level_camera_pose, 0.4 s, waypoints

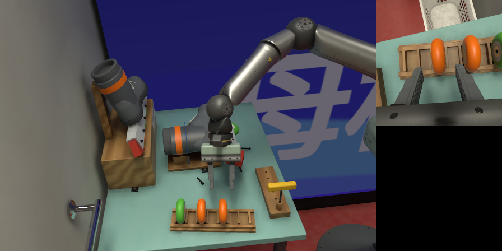R 45 719 691, -3 87 -50, -100 1 7, 46. Base. Camera 833, -4 58 81, 100 7 0
R511680423497587450400501507046 B500500500

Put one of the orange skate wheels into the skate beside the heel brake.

R511691417497587450400501507046
